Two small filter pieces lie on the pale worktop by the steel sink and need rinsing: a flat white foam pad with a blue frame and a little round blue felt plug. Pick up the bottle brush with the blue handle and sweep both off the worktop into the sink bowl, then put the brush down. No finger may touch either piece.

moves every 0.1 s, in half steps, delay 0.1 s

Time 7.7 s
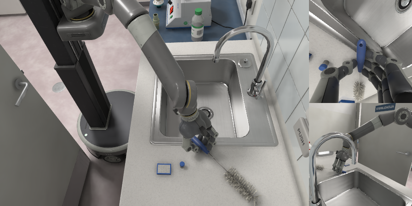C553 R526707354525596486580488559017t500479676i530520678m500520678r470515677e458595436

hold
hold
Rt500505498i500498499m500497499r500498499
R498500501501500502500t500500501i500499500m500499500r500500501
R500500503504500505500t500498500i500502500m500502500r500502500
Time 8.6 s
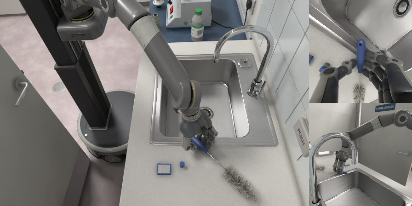C553 R525707356517598491581491559023t500476676i530523678m500522678r470517677e461601436

R499502508510500515500r500511500
R497502505505500509500
R500500503r500503501
hold
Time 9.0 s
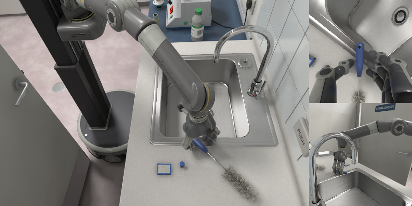C553 R525708358506600498581497558038t500468676i530530678m500530678r470530678e463613435

hold
R497506502498498501500
R495508507497498502500
hold
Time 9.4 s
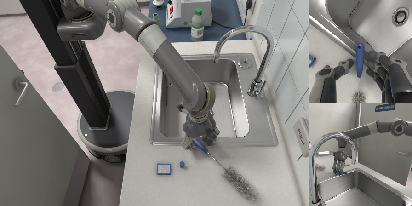C553 R524709358505600498581497559039t500468676i530530678m500530678r470531678e463613435

R500502503
Rm500501501
hold
Rt500505500i500496500m500497501r500495500
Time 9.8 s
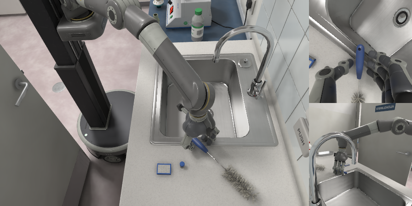C553 R524709359505600497581498559039t500468676i530530678m500530678r470531678e463611436

R500504500i500495500m500496500r500494500
Rt500505500m500495500
Rt500505500i500495500m500495500r500494500
Rt500505500i500495500m500495500r500494500
Rt500505500i500495500m500495500r500494500
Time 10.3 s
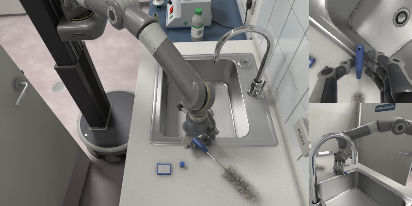C553 R524709359505600497581498559031t500473676i530525678m500527678r470525678e463611436

Rt500505500i500495500m500495500r500494500
Rt500505500i500495500m500495500r500494500
Rt500500499i500501500m500501500r500498500
Rt500508497i500496499m500496499r500496498
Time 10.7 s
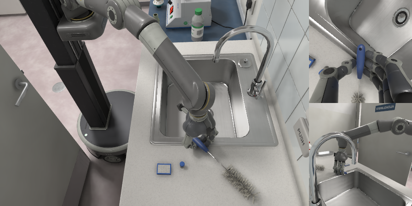C553 R524709359505600497581498559024t500476676i530521678m500524678r470519679e463611436

Rt500516493i500492497m500494498r500492496
Rt500523490i500487495m500490497r500488495
Rt500521491
hold
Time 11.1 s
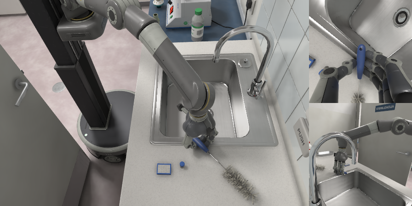C553 R524709359505600497581498559019t500479675i530521678m500521677r470518678e463611436

hold
R497494500
R497484500
R497466500500502500500
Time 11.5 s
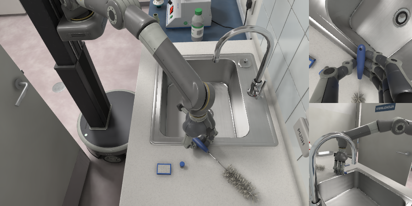C553 R524709359505600497581498559019t500479675i530520678m500521677r470518678e463611436

R490454500500506500500
R477448500503514500500
R464452503504522502500
R453466502504528502500
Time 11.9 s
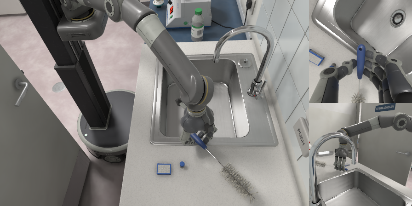C553 R521700359504600497584498555019t500479675i530520678m500521677r470518678e462603437

R446480502504534502500
R440490502504536502500
R440494502505536503500
R440498502505536503500
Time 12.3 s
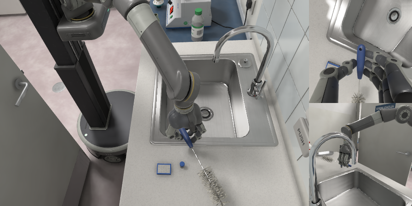C553 R510695359503600499595497532019t500479675i530520678m500521677r470518678e459592439

R443500502505536503500
R444498501505534503500
R453498502504528502500
R466498502502520503500
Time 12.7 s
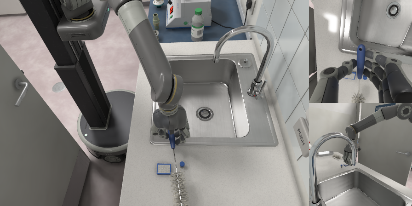C553 R497694359501600503600499505019t500479675i530520678m500521677r470518678e456586439

R478498502501512502500
R491500502501506502500
R497500500
hold
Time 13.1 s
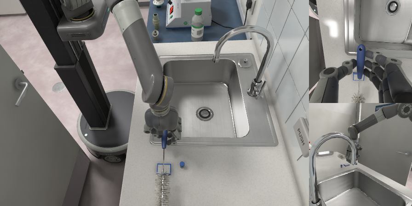C553 R491694360501600504600500494019t500479675i530520678m500521677r470518678e455584439

hold
R498514501
R498528501497500500500
R500538500
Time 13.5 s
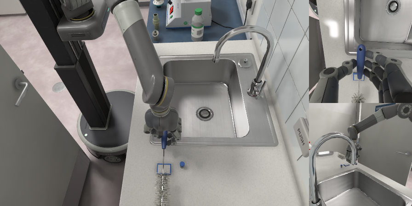C553 R491695360500600504600500494019t500479675i530520678m500521677r470518678e455585439

R501540502
R500534503
R501524507
R503510520500502500500e512494516
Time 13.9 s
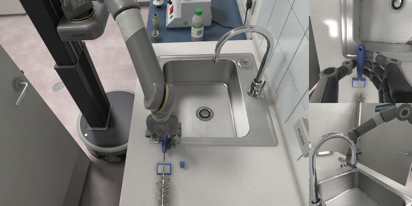C553 R491704360500600504600500494019t500479675i530520678m500521677r470518678e456589438

R507502538500506500500
R519498546500512500500
R526500549500518500500
R522500547
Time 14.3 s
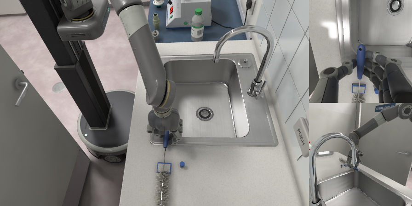C553 R494705367501600504599500489019t500479675i530520678m500521677r470518678e459585442

R513500548500504500500
R510498551
R509498547
R507500535
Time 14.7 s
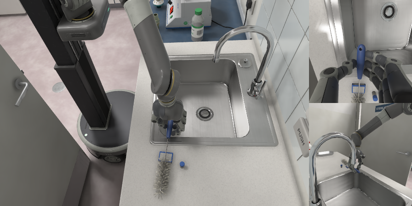C553 R497705378501600503599499483019t500479675i530520678m500521677r470518678e462580449

R502500522501500502500
R502496512
R501494507
R501494507
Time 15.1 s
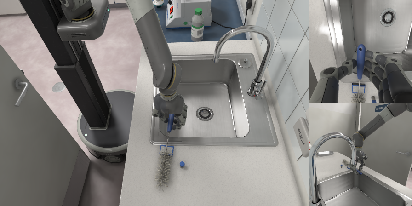C553 R498705383501600503599500484019t500479675i530520678m500521677r470518678e463577452

R499492506
R499490506
R501488507
R500482510
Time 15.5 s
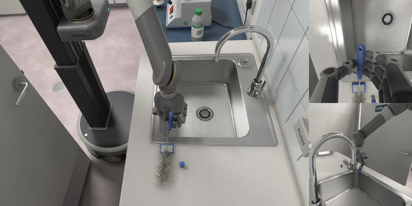C553 R498704384501600503599500484019t500479675i530520678m500521677r470518678e462575453

R501474514
R502472522
R501474527
R501478537
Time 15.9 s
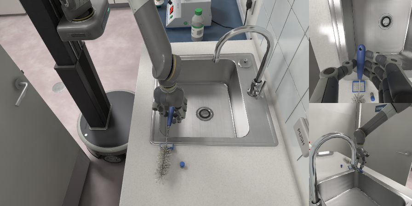C553 R498699387501600503599500484019t500479675i530520678m500521677r470518678e462571456

R502484544
R504492550
R503496549
R501498540
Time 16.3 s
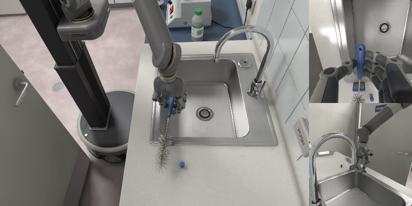C553 R499695397501600503599500484019t500479675i530520678m500521677r470518678e461565463

R501498524
R500500497
R499506470
R496516453
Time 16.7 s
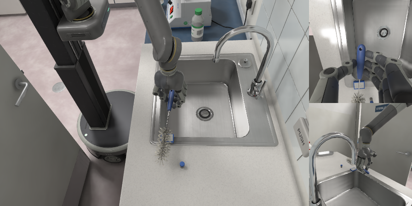C553 R499695402501600503599500484019t500479675i530520678m500521677r470518678e460563465

R497526448e511536469
R498532458
R500534474
R499526493t500520492i500487495m500493498r500487495
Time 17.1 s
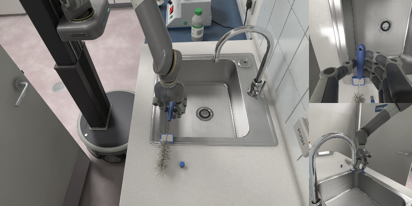C553 R499700392500600504599501484019t500479675i530520678m500521677r470518678e462570458

R499516511
R501506530
R504500543
R503498546
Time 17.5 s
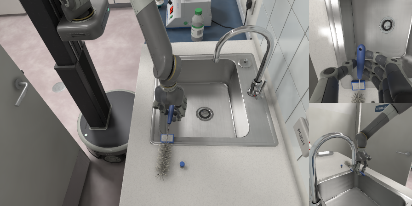C553 R499704393501600504599500483019t500479675i530520677m500521677r470518678e463572458

R502500547
R503498546
R502498544
R503498539
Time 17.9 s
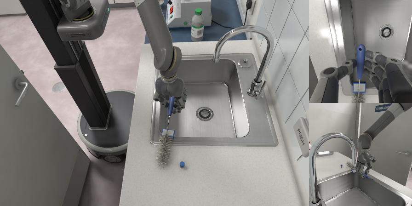C553 R499704404501600504599500484019t500479675i530520677m500521677r470518678e463567464

R502496534
R501486524
R500476510
R500482503
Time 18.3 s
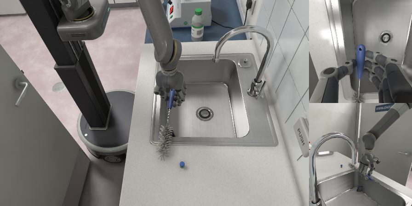C553 R500703411501600503599500483019t500479675i530520677m500521677r470518678e463564468

hold
R500498500
hold
hold
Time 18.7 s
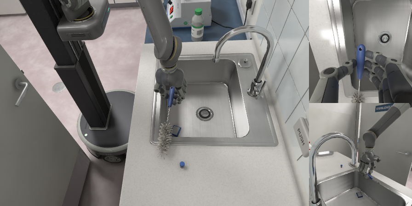C553 R500701411501600504599500484019t500479675i530520677m500521677r470518678e462562469

R500500500
R499498498
R498492497500498500500
R493484488500494500500
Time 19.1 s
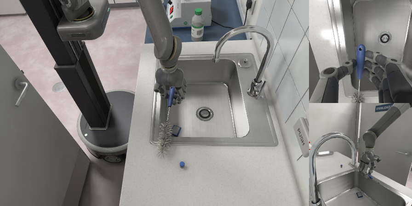C553 R500700411501600504599500484019t500479675i530520677m500521677r470518678e462562469

R484480477499486498500
R475480461498478501500
R465484449498472501500
R460488440500468500500
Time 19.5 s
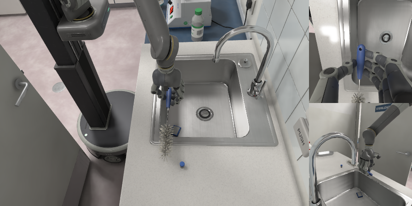C553 R496696406500600503600500494019t500479675i530520677m500521677r470518678e459561467

R457492437500466500500e479508461
R457496437500466500500
R457498437498464501500
R457498437498464501500
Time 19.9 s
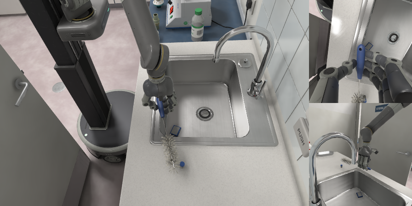C553 R487695393499600503598500520019t500479675i530520677m500521677r470518678e454562458

R456498435500466500500
R457498437500466500500
R457498437497466500500
R459498435499464498500
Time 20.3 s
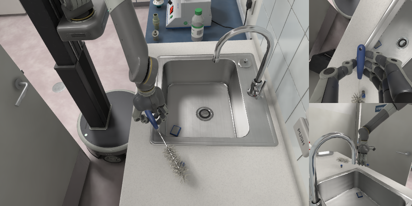C553 R478694378498600503589500546019t500479675i530520677m500521677r470518678e448565448

R457498437500464500500
R457498437500466500500
R457498437498466501500
R457498437498464501500
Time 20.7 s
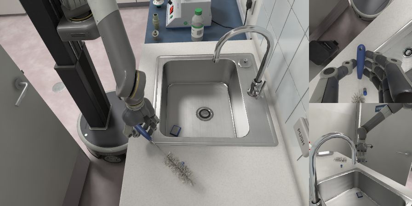C553 R468694364497600503573500568019t500479675i530520677m500521677r470518678e441569439

R457498437500464500500
R459498438500468500500
R464498445500472500500
R472498458500476500500
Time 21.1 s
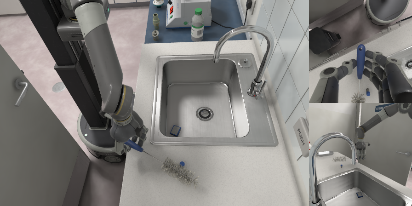C553 R459694350496600502552500585019t500479675i530520677m500521677r470518678e434576430

R480500472499484498500
R490498485499492498500
R495500494
R500500500498498501500
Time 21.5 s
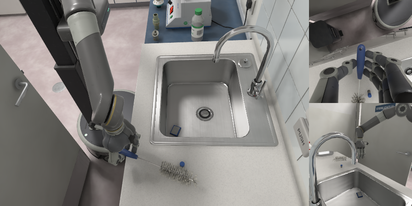C553 R454694343496600502541500591019t500479675i530520677m500521677r470518678e431580426

hold
hold
R500498500
R500500500
